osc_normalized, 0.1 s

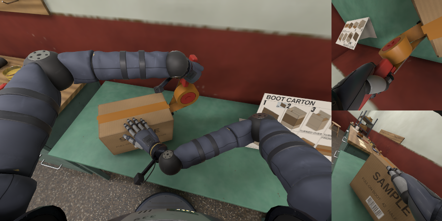R 377 111 908, 33 28 -90, 68 59 43, 29, tips 56 104 74, 27 144 97, 5 153 102, -17 145 98, -40 123 85. L 629 -91 1111, 96 5 -27, 14 77 63, 0, tips 39 -68 105, 21 -43 81, 6 -30 81, -7 -26 74, -18 -27 72. Base. Head 0 52. Camera 126 -4 1459, 62 0 -79, 0 -100 0

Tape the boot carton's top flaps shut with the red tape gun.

[0.000, 0.000, 0.000, 0.000, 0.000, 0.000, 0.70, 0.000, 0.000, 0.000, 0.000, 0.000, 0.000, 0.000, 0.000, 0.000, 0.000, 0.000, 0.000, 0.000, 0.000, 0.000, -0.011, 0.043, 0.065, -0.061, -0.020, -0.002, 1.00, 0.000, 0.000, 0.000, 0.000, 0.000, 0.000, 0.000, 0.000, 0.000, 0.000, 0.000, 0.000, 0.000, 0.000, 0.000, 0.000, 0.000, 0.000, 0.000, 0.000]
